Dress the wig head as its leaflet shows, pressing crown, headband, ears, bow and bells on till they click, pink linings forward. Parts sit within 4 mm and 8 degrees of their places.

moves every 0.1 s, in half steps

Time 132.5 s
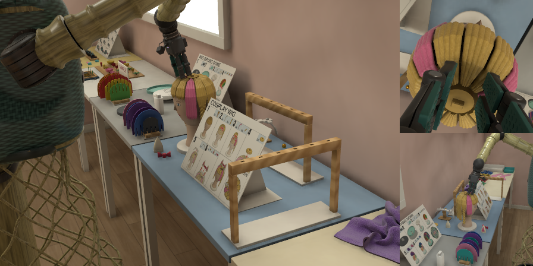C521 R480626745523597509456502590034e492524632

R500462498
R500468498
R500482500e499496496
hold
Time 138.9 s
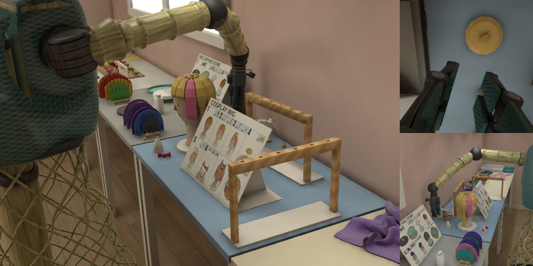C521 R537680794493600499510500400030e510562694

R534542502501558494500
R530542502500558496500
R524542503498558496500
R522542501497560494500e487530523
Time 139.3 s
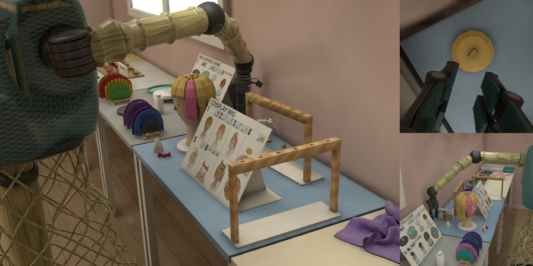C521 R544689795497600501466500406030e508568698

R518544500497558494500
R512542499498546496500
R508536501498532498500
R504522500500518498500
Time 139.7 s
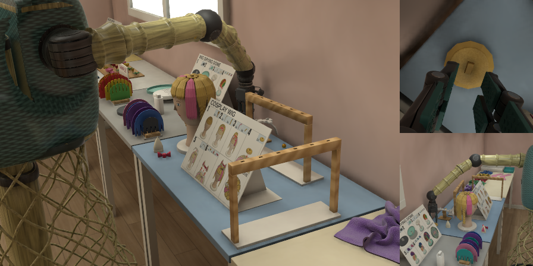C521 R546698795499600500439499421030e505575702

hold
hold
hold
R498512500500498500500
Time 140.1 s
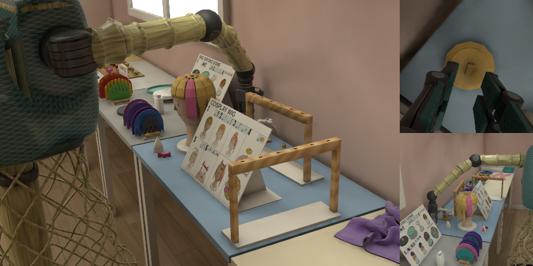C521 R547698795500600500438500422030e505575702

R498526500
R498530498498498500500
R500524498
R500516500
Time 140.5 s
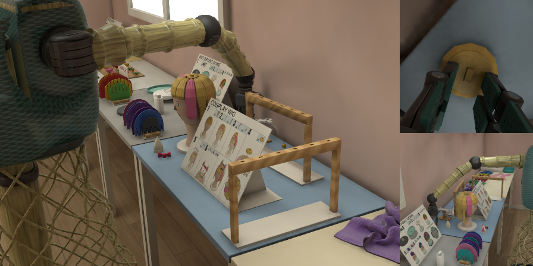C521 R546704795500600499439499421030e504580703

R500508500
hold
R498500500500500500470
hold
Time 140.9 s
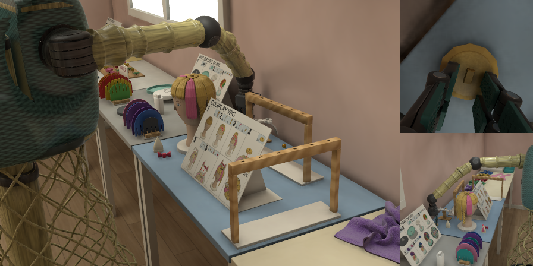C521 R546704794500600499439499421020e504581704

hold
R500500500
hold
hold
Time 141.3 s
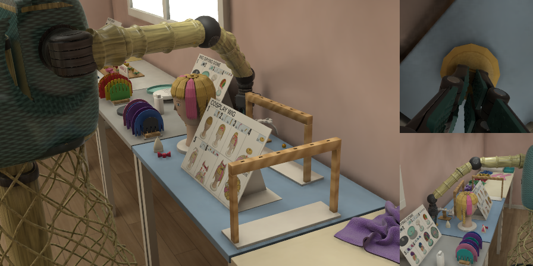C521 R546704795500600499439500421008e504581704

R500478500500498500500
R498454500500492500500
R496436498500476500500e514450484
R491432495500458500500e517446476
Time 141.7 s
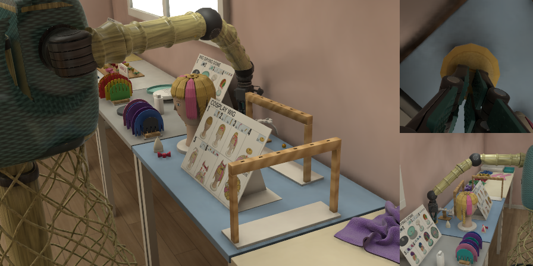C521 R546696794500600499446500416008e505574702

R485428492500446500500e515436474
R477424489500442502500e516434472
R471418486500440502500e516432468
R467418486500440500500e512430467
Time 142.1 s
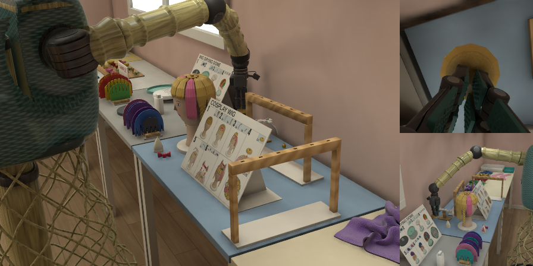C521 R540678792501600500491500400008e509559695

R467418486500440500500e510434467
R467418488498442500500e508440465
R469418490498442500500e508448467
R466416494498440502500e504450470
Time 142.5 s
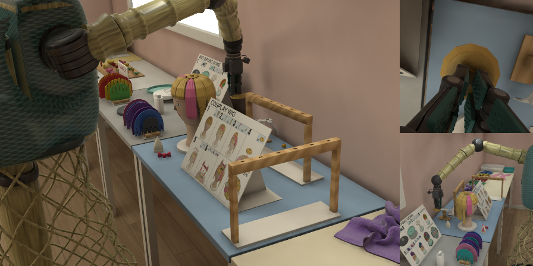C521 R534660789501600500535499406008e511545688

R468414494500440502500e504452468
R466414494500440500500e504454468
R463416489500440500500e504456466
R460422483500440502500e505456462
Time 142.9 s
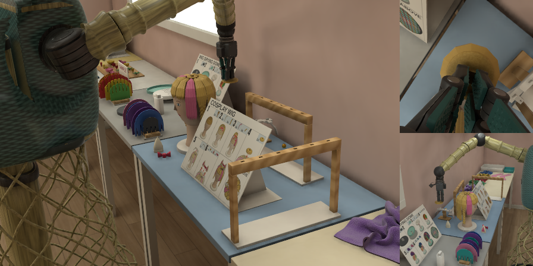C521 R526642787501600500572499431008e511534680

R455428470498442502500e505456456
R448432461498440500500e508458449
R442440449500440500500
R437446440500442502500
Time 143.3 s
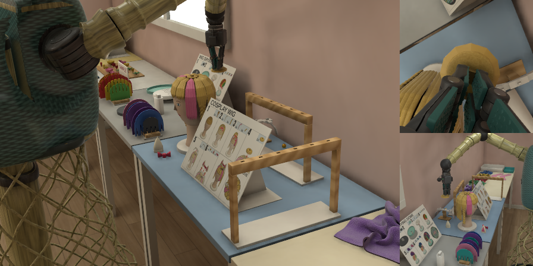C521 R515628778501600501595499470008e513524669

R434450432498442502500e510464433
R430454427498440502500e511468429
R429460421498442502500e509468425
R429462417498444502500e509474427
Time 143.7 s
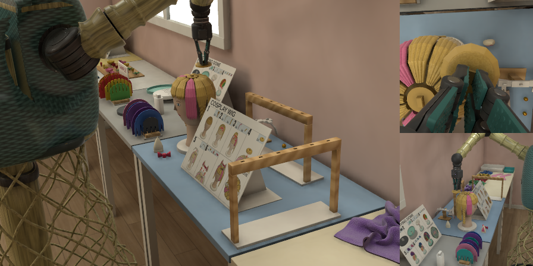C521 R499618762501600500599499513008e514515654

R435470422498448500500e508482432
R445480435500458502500
R465500455498472502500
R485514474498486502500
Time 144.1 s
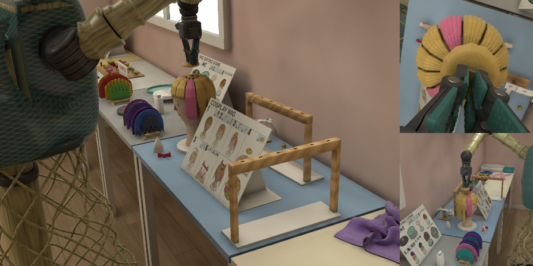C521 R490615749501600500592499540008e515512642

R496526485
R501528490
R501518494500500500500
hold
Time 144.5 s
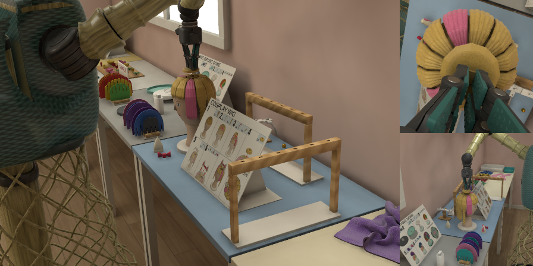C521 R490620747500600500591500541008e516514641

hold
hold
hold
R503502494
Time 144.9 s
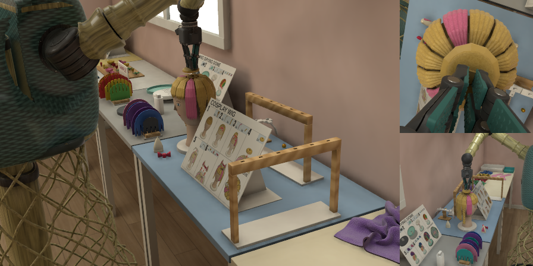C521 R490620747500600500591500541008e516513641

R505506489500498500500e507510489
R505510491
R503512494
R500512498
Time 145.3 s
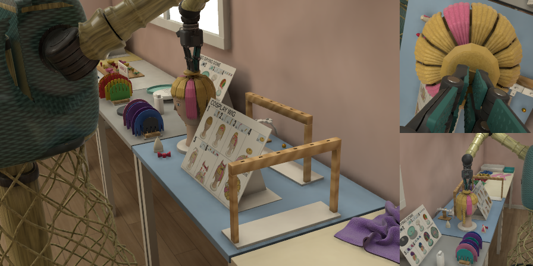C521 R491622745500600500591500541008e518515639

R498510500
R498508500
R500508500
hold
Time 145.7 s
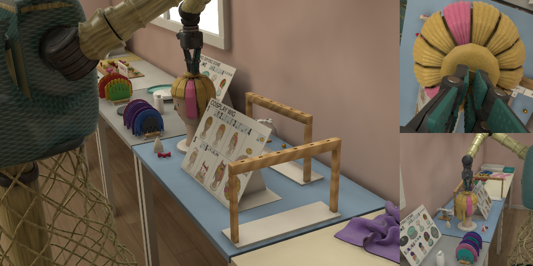C521 R491624745500600500591500541008e518516640

hold
hold
R500506502
R500514500
R500516500
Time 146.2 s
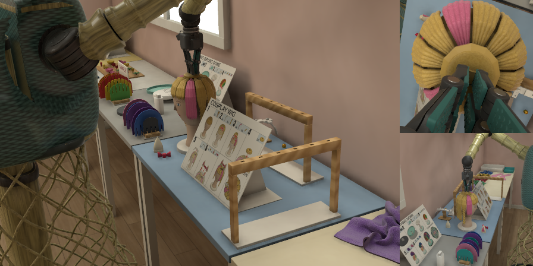C521 R491625745500600500591500541008e518516640

R500514502
R500516502498500500500
hold
hold
R500506500
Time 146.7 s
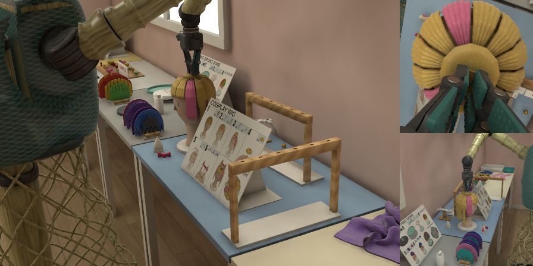C521 R491625745500600500591500541008e518516641

R500498500e502504498
R500496500
hold
R500496502500500500500
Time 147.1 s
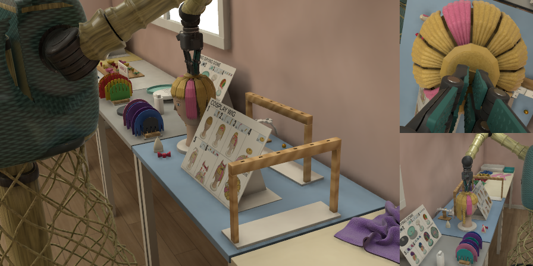C521 R491625745500600500591500541008e518517640

hold
hold
R500498500500500500511
R500496500
R504482500500498500500
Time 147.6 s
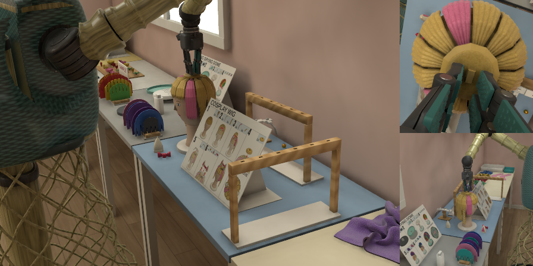C521 R491625745500600500591500541019e518517640

R514468502500494500521
R542462505500480500500
R570466506500464500500e515520474
R590488509500454500500e525538477
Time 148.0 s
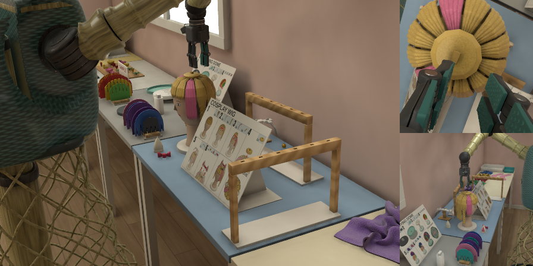C521 R499617746500600500584500555040e519517636

R595514512500450500500e526548487
R593544511500448498500e529560497
R583566510500448498500e528566503
R573576509500452498500e523562509
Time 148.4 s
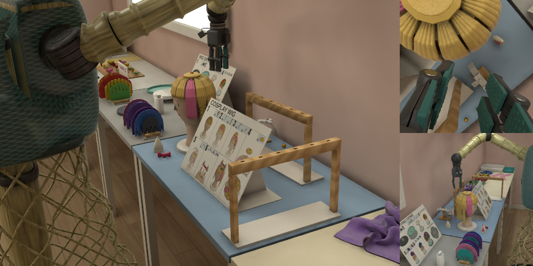C521 R519625748500600499557501582040e525530635

R564578508502456498500e521562509
R555572509502460498500e517556510
R553572508502458498500e515556512
R559580513500452498500e514562518
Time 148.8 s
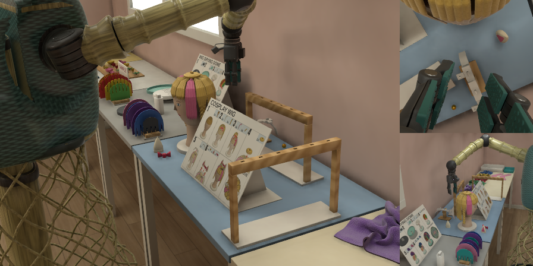C521 R532641750499600500528500596040e529542637

R565592516500446498500e513570522
R566600518502446498500e511574524
R562600518502446498500e509578527
R555596515502452498500e505572527
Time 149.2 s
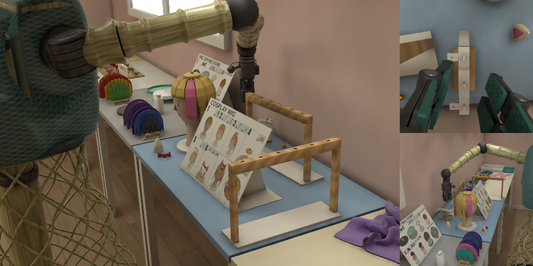C521 R546661753499600499488500599040e532559643

R547588514502458498500e503568529
R533568510500470496500e499548522
R517544506500484496500e499528512
R505522505502492498500
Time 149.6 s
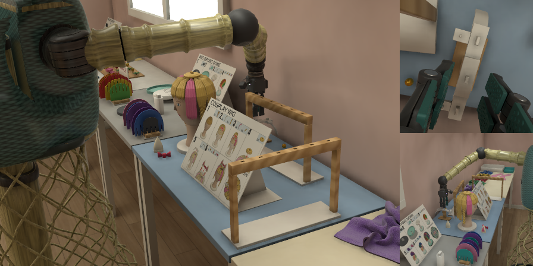C521 R554676755500600499465501594040e532570648

hold
hold
R500500500
R500502500
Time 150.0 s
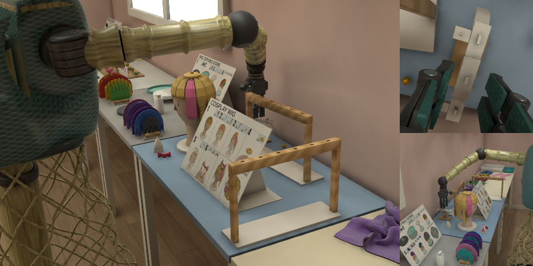C521 R554677756500600500464500593040e532571648

R498514500
R498530500
R500536500
R500530502
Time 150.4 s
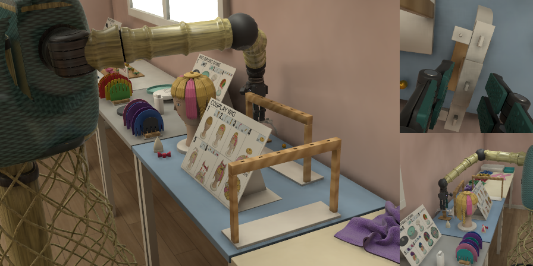C521 R554682755500600500464500593040e532573649

R498520502
hold
hold
R500500500500500500460
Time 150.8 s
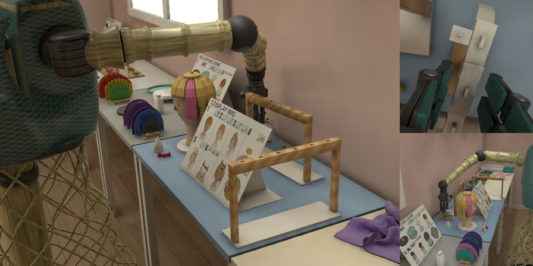C521 R554685756500600500464500593040e532574650

hold
hold
hold
hold
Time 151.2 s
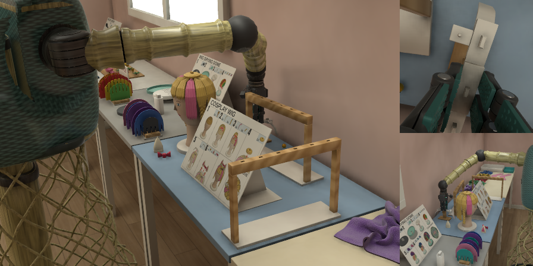C521 R554685756500600500464500593022e531575650

hold
hold
R498478500500502500500e501490492
R498452502500506500500e501474488
R489424509500522500500e501460494
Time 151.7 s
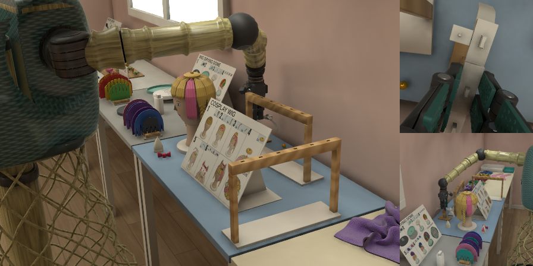C521 R554679756500600500468500595022e532572649

R480404518500540500500e496440498
R469398520498552502500e493438505
R463392524498556502500e489430505
R455392521498558502500e487428506
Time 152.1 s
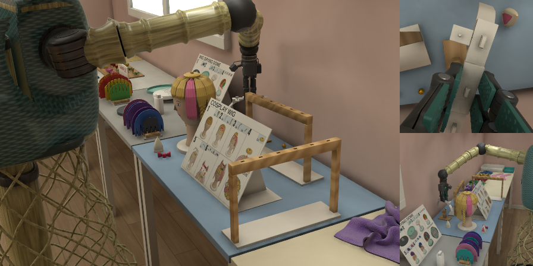C521 R547656760500600500507500600022e530558649

R449394518500560502500e485426504
R444394513500558502500e484426500
R440398511500554502500e482426498
R441410503498548502500e481430494
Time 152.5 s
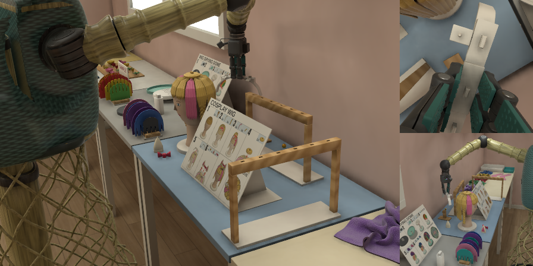C521 R535634763501600501547499588022e527542648

R446422495498540502500e483442490
R455436490500530502500e488456486
R457442489500524502500e488456484
R446434483500524502500e484448482
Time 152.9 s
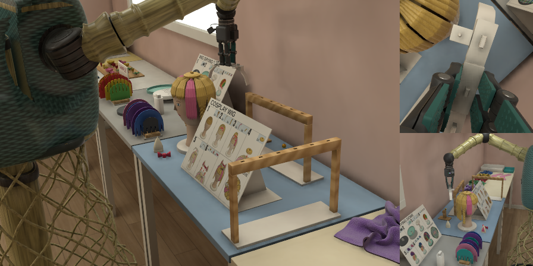C521 R525620761500600501566499576022e524530645

R428424477498526502500e479438477
R411428471498530500500e475436475
R401444468498532500500e475440477
R396474463500532502500e476450481
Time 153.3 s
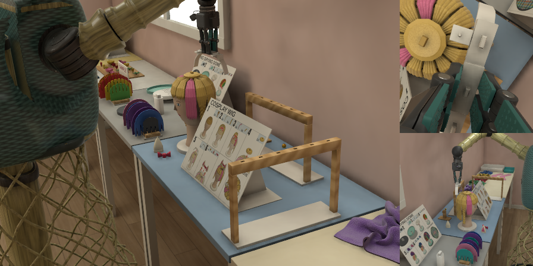C521 R508607755501600500579499561022e518517640

R396504461500530504500e479460487
R404528462498526504500e486474498
R419538470498520502500e491486507
R448542482500514502500
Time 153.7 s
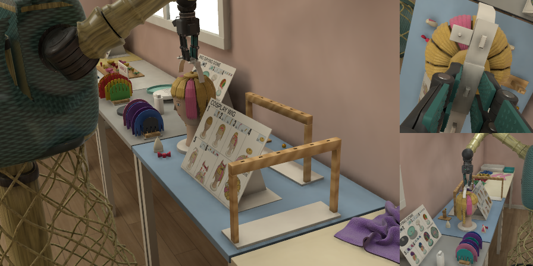C521 R487612747501600500590499543022e515510639

R479540493
R500536500500502502500
R508530503
R506516503
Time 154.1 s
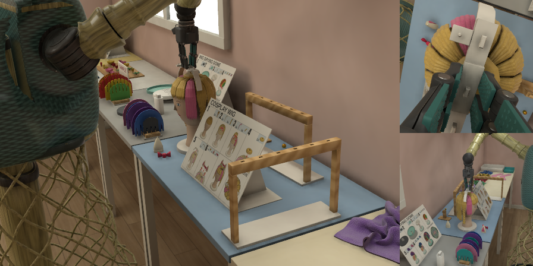C521 R487619747500600500591500542022e516512642

R500504502
hold
hold
R508504503
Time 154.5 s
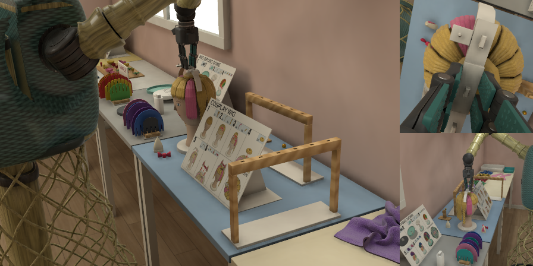C521 R486620747500600500591500542022e516512642

R515508508498502500500
R513510508e507514507
R509512505e508514503
R504514500
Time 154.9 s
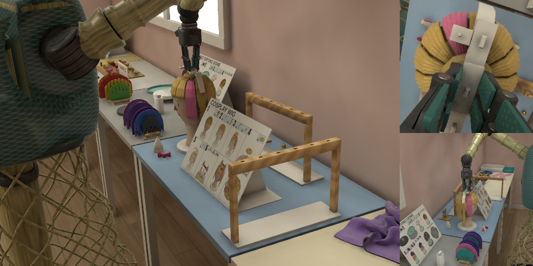C521 R489622749500600499591500541022e517515643

R500512500
R498508500
R498508502
hold
